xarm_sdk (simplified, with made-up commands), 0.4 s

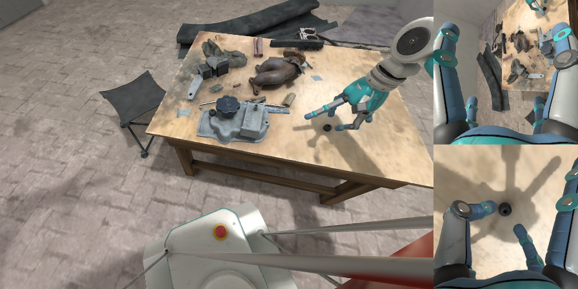R 301 -446 46, 4 13 -99, 94 -34 0, 35, tips 0 -24 123, 90 0 114, 0 24 123, -95 0 110. L 406 76 474, 9 -90 -43, -96 3 -26, 126, tips 0 73 123, 73 0 123, 0 -73 123, -73 0 123. Camera 143 -25 417, 48 -19 -86, -37 -93 0
right.set_servo_cartesian([301.1, -445.9, 46.0, -179.8, -7.9, 70.2])
right.set_gripper_position(233)
right.move_thumb(0.0, -23.9, 122.9)
right.move_index(89.8, 0.0, 114.0)
right.move_middle(0.0, 24.2, 123.4)
right.move_ring(-95.0, 0.0, 109.7)
left.set_servo_cartesian([406.1, 75.6, 474.3, -148.6, -59.8, -119.6])
left.set_gripper_position(850)
left.move_thumb(0.0, 72.7, 123.1)
left.move_index(72.8, 0.0, 123.1)
left.move_middle(0.0, -72.8, 123.1)
left.move_ring(-72.8, 0.0, 123.1)

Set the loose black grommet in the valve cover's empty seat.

right.set_servo_cartesian([301.7, -445.6, 42.3, -179.8, -7.8, 70.2])
right.move_thumb(0.0, -23.1, 122.9)
right.move_index(96.3, 0.0, 108.2)
right.move_middle(0.0, 23.6, 123.0)
right.move_ring(-97.1, 0.0, 107.6)
left.set_servo_cartesian([406.0, 75.6, 474.4, -148.5, -59.8, -119.7])
